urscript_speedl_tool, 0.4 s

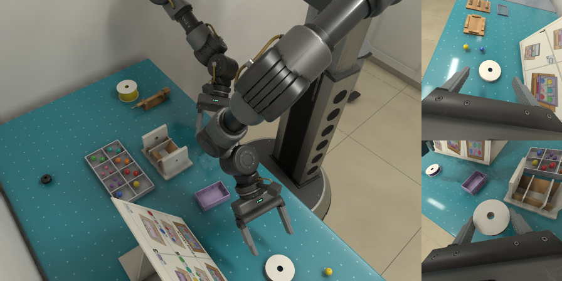R -1 844 713, -18 67 -72, -97 1 25, 71. L 145 824 371, 38 67 -64, -86 0 -51, 94. Base. Camera 1692, 0 77 64, 100 0 0

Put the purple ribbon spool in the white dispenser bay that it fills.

speedl(in_tool([0.029, 0.001, -0.028, 0.00, 0.00, 0.00]), a=5) # right
rq_move(114) # right
speedl(in_tool([0.000, 0.000, 0.000, 0.00, 0.00, 0.00]), a=5) # left
rq_move(37) # left
set_base([0.000, 0.000, 0.000])
